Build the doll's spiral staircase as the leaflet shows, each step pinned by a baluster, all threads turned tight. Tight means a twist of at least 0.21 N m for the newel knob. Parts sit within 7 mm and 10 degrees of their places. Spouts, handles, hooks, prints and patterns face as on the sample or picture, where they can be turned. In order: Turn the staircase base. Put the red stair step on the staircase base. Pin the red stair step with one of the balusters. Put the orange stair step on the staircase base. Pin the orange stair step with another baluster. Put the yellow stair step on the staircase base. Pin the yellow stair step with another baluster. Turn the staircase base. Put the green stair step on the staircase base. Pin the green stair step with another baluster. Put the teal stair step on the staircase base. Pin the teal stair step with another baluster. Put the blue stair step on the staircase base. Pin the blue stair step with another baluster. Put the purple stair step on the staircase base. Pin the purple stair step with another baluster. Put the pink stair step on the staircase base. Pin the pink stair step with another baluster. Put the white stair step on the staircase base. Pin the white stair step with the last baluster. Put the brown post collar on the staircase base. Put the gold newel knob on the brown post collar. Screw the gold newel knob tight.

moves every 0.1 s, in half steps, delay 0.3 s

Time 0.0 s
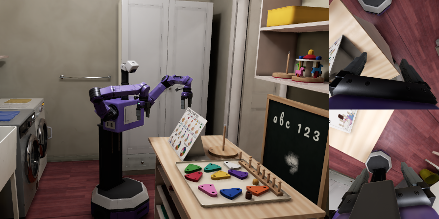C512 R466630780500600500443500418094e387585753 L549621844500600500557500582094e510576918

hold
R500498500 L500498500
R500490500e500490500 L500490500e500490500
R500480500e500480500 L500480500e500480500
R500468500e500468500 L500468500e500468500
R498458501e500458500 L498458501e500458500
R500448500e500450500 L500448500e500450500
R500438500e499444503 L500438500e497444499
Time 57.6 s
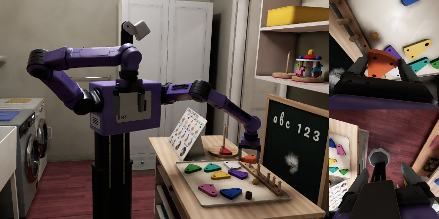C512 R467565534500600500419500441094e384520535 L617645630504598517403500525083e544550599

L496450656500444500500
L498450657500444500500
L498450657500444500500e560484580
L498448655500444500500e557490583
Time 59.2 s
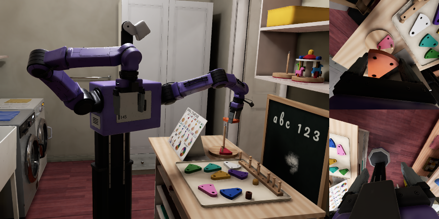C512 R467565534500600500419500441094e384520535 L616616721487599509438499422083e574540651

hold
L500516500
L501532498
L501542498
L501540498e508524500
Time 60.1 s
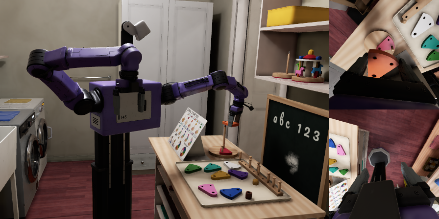C512 R467565534500600500419500441094e384520535 L616623721487599510438500422083e575542652

hold
hold
hold
hold
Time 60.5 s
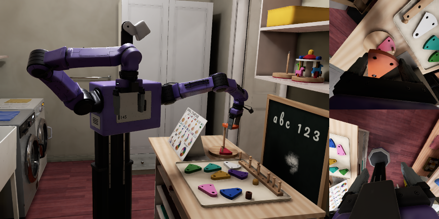C512 R467565534500600500419500441094e384520535 L616626721487599511437500422083e576545652

L501500498
L498504499
L498508499
L498510499
L500510500
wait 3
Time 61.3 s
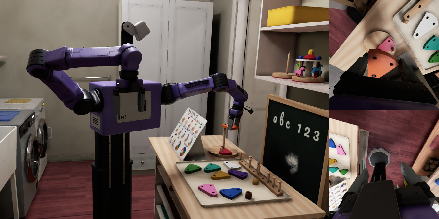C512 R467565534500600500419500441094e384520535 L616627721487599510437500422083e576545652

hold
L500512500498502499500
L500526500
L500538500
L500540500
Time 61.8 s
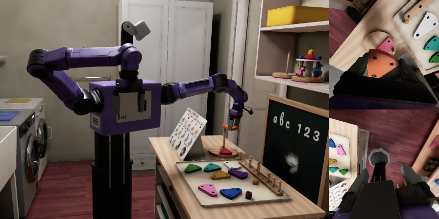C512 R467565534500600500419500441094e384520535 L616628721487599511437500422083e576546652

L500542500
L500540500
L500542500
L500540500
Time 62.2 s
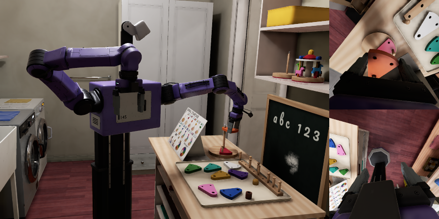C512 R467565534500600500419500441094e384520535 L616634721487599510437499422083e577548653

L500542500e505524505
L501540498499500498500e505526503
L500542500e504524507
L501542498e504522509
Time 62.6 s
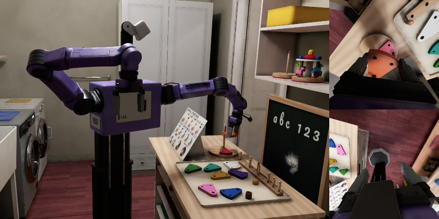C512 R467565534500600500419500441094e384520535 L616641721487599510437499422083e578551655

L500542500e503522511
L500540500
L500540500
L501540498
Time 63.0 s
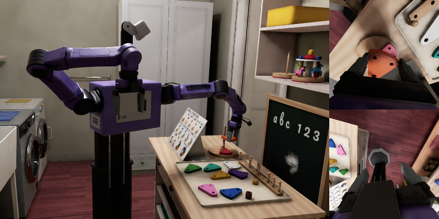C512 R467565534500600500419500441094e384520535 L616648721488599509437500422083e578555656

L501540498
L500540500499500498500
L500540500
L500540500
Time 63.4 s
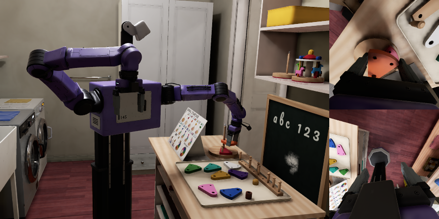C512 R467565534500600500419500441094e384520535 L616655721488599509437500422083e579559658

L501532498
L501524498
L501514498
L501506498
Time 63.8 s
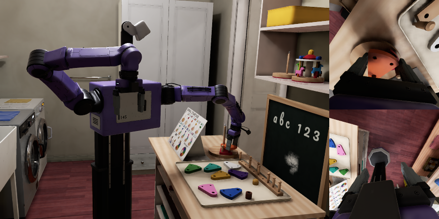C512 R467565534500600500419500441094e384520535 L616663721489599508437500423083e579563660

hold
hold
L500502500498498499512
hold
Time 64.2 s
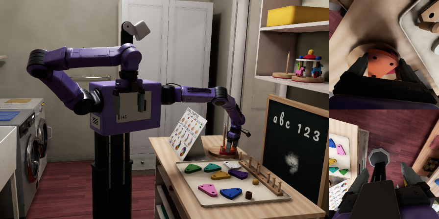C512 R467565534500600500419500441094e384520535 L616666721489599509437500423083e579565661

hold
hold
L500496500
L500480500
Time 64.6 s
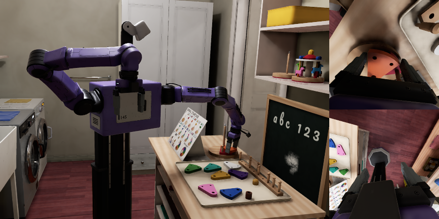C512 R467565534500600500419500441094e384520535 L616666721489599509437500422094e579565661

L501462496500502500500
L507444473499506498500e500466463
L515438444497512497500
L521446412497516495500
L527462391497520497500
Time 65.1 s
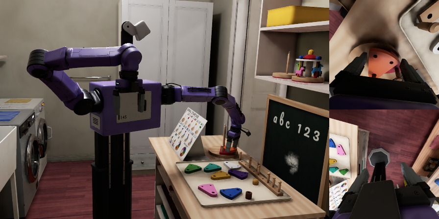C512 R467565534500600500419500441094e384520535 L616663721489599508437500422094e579563660

L530476380497518497500
L531484376497518497500e480474426
L531488376497518497500e480484428
L531488376495518497460e478486434
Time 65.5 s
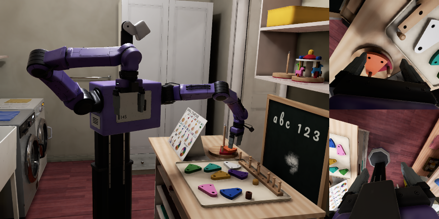C512 R467565534500600500419500441094e384520535 L620654708492599508431500428094e578556649

L529488375495516497460e477486440
L529488373495516497460e477488446
L531490374495518497474e476494448
L531490374495518497500
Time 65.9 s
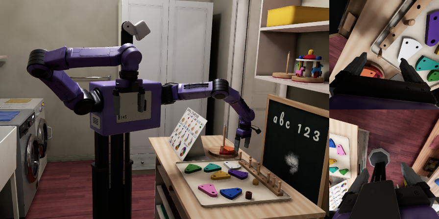C512 R467564534500600500419500441094e384520535 L625652687495600506423500436093e574552637

L531490376495518497500
L529494375494518498500
L529502382494518498500
L526512393494516498500
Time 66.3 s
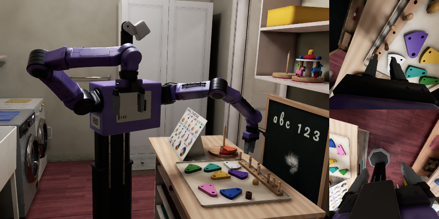C512 R467565534500600500419500441094e384520535 L630650665497600504417500444036e570550627

L518522422497514497500e496526482
L513526452497510497500e497528487
L504522478e502520494
L502512492e499510498
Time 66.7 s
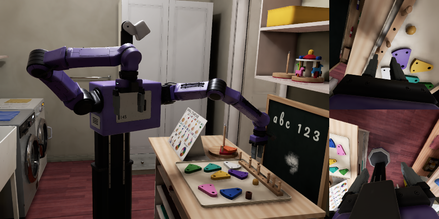C512 R467565534500600500419500441094e384520535 L635650644499600501412499453036e567551622

Le500502500
hold
hold
hold
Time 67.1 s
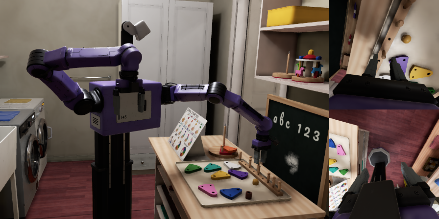C512 R467565534500600500419500441094e384520535 L637653638500600500410500457036e567555621

hold
L499516502
L499532504
L499548504
L499552502500502500500
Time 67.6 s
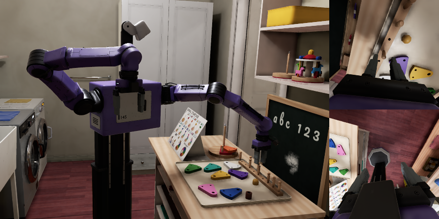C512 R467565534500600500419500441094e384520535 L637654638500600500410500457036e567555621

L500550500
L500544500
L500528500
hold
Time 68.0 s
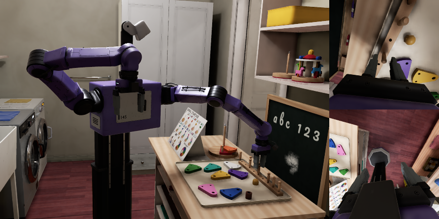C512 R467565534500600500419500441094e384520535 L637661638500600500409500458036e568559622

hold
hold
L498500499500500500464
hold
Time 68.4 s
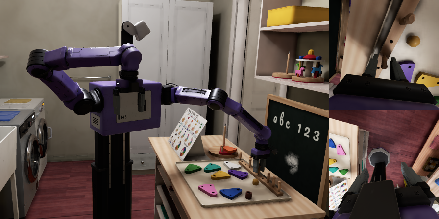C512 R467565534500600500419500441094e384520535 L637666638500600500409500458036e569563623

L500500500
hold
hold
hold
L500480500
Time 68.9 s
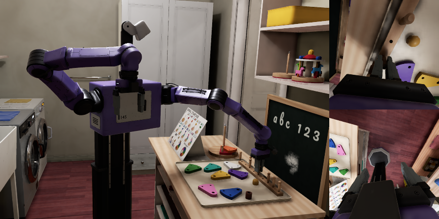C512 R467565534500600500419500441094e384520535 L637666638500600500409500458014e569563623

L497460503500502500500
L484444521500512500500e489448489
L466440543500524500500e487440488
L447452569500534500500e486438492
L436466586501538502500
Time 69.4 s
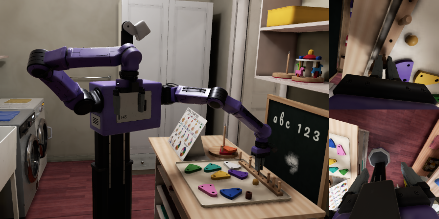C512 R467565534500600500419500441094e384520535 L637662639500600500409500459014e569561623

L428480599501538502500
L427488605501536502500
L432492608502536501500e506464531
L439492612502536501500e513474538
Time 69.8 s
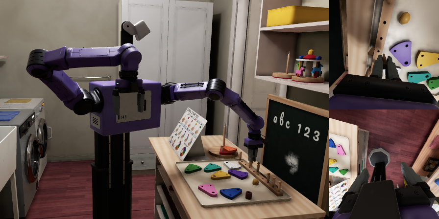C512 R467565534500600500419500441094e384520535 L628654650500600500403500477014e567551621

L451492615502538501500e518484548
L460492620501538502500e524490558
L474494621501538502500e528498567
L483494626500536500500e529506572
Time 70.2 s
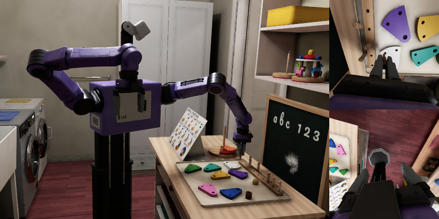C512 R467565534500600500419500441094e384520535 L617653669500600500400500498014e568543626

L495494627500536500500e527510577
L500494626500536500500e526518581
L505492621502534501500
L505494613502532499500
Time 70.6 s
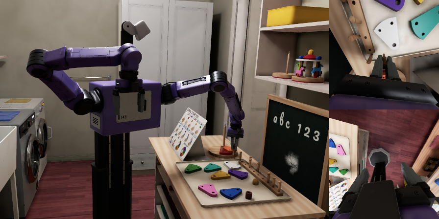C512 R467565534500600500419500441094e384520535 L612651690499600501402499521014e572542638

L505494590502526499500
L504496565502518499500
L503498536500510500500
L500498515500504500500
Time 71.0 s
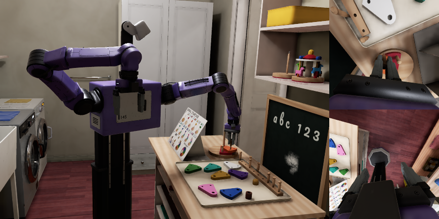C512 R467565534500600500419500441094e384520535 L613650711499600501408499540014e576545652

hold
hold
hold
L500512500502500501500
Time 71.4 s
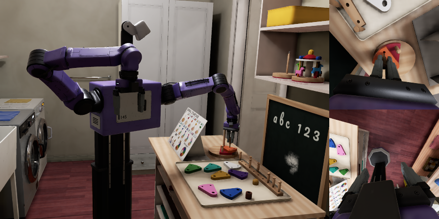C512 R467565534500600500419500441094e384520535 L613650717500600501411499546014e577547658

L498522499
L498530499
L498528499502500501500
L500528500
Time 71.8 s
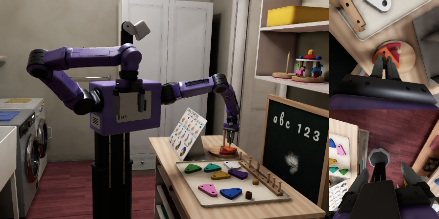C512 R467565534500600500419500441094e384520535 L613651717500600502411499546014e577547658

L500526500
L500532500
L500536500
L500536500
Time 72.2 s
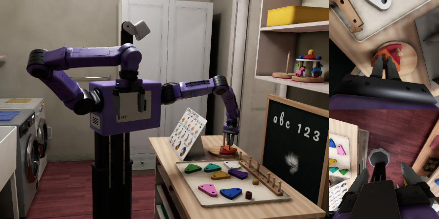C512 R467565534500600500419500441094e384520535 L613655717499600503411498546014e578550659

L500534500
L499524502
hold
hold
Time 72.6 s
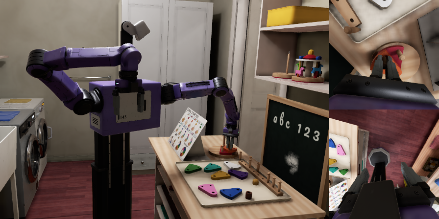C512 R467565534500600500419500441094e384520535 L613660717500600503411498546014e578552660

hold
L500510500
L500504500e502506494
L500502500
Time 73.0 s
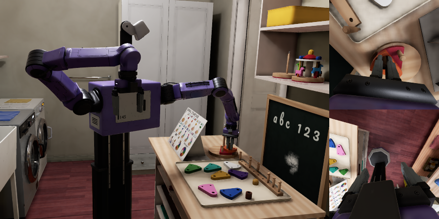C512 R466565533500600500419500441094e384520535 L613661717500600503411499546014e578553661

L500502500499500502512
hold
hold
hold
